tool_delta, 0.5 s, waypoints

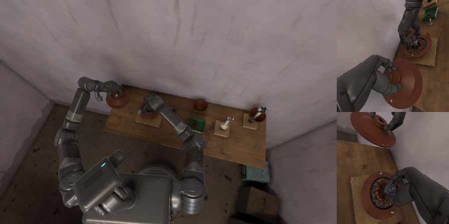R -136 1053 526, 0 100 0, -52 0 86, 31, tips 15 23 124, 24 69 126, 6 69 125, -10 43 56, -22 42 51. L -335 976 564, 0 100 0, -86 0 -52, 37, tips 15 -20 124, 23 -72 125, 7 -73 125, -10 -43 56, -22 -42 51. Base. Camera 1988, -1 91 42, 100 1 0

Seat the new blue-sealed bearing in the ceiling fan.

R501499489500502500503t500499500i500502500m500502500r500499502l500499502 L500500499500500500485t502477494i498512498m500511497r500501500l500500500 B500500500
